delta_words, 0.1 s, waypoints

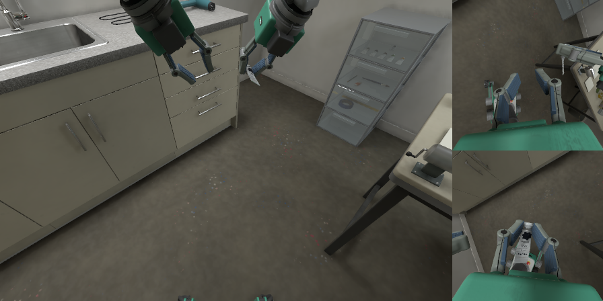R 53 213 447, -38 86 34, 93 35 15, 17. L -53 187 385, 37 86 35, 85 -47 24, 30. Base. Camera 488, 0 74 68, 100 -1 0

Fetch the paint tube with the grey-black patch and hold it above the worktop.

R right 4 tipaway 0 close 5 L right 4 tipaway 0 B507504506
